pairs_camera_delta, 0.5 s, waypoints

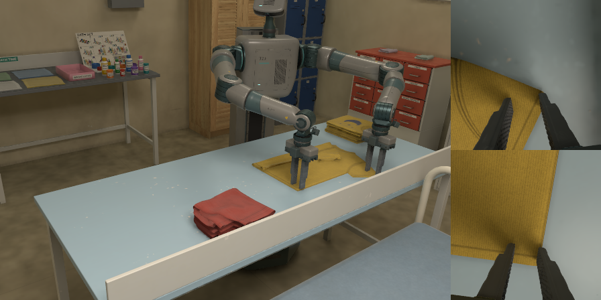R 282 129 1660, -3 92 39, 59 33 -74, 34. L 619 85 1791, -3 92 39, 59 33 -74, 40. Base. Camera 779, 3 -92 -39

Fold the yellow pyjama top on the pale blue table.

R: position x=+0 y=+2 z=+1 | L: position x=-1 y=+1 z=+0 | base forward=+0 left=+0 turn_left=+0.0
